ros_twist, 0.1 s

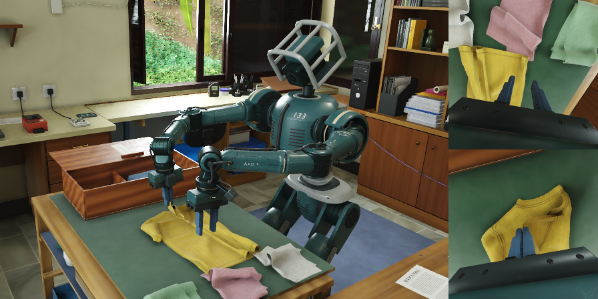R 558 -110 81, -10 0 -100, -100 1 10, 2. L 615 215 142, 3 0 -100, 100 -1 3, 35. Base. Camera 1245 1151 764, -56 -76 -32, -81 58 3

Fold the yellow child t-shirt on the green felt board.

right_twist: {linear: {x: -0.104, y: 0.015, z: 0.115}, angular: {x: 0.00, y: 0.00, z: 0.00}}
right_gripper: {position: 0.001}
left_twist: {linear: {x: 0.000, y: 0.000, z: 0.000}, angular: {x: 0.00, y: 0.00, z: 0.00}}
left_gripper: {position: 0.035}
cmd_vel: {linear: {x: 0.000, y: 0.000}, angular: {z: 0.00}}
